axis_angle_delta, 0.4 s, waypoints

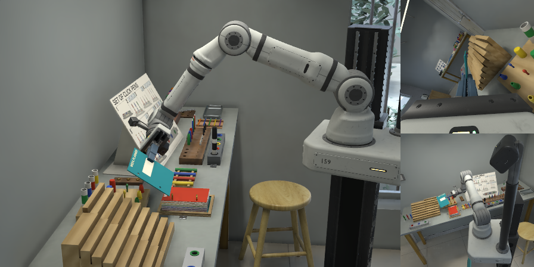R 465 -497 950, 90 37 -22, 7 -63 -77, 2. Base. Camera 1723 303 1531, -85 -43 -32, -45 89 0

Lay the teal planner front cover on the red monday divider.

position: -11.7 2.3 -4.1; rotation: 0.86 0.44 -0.27 28.3; gripper: 0.1
base: 0.0 0.0 0.0
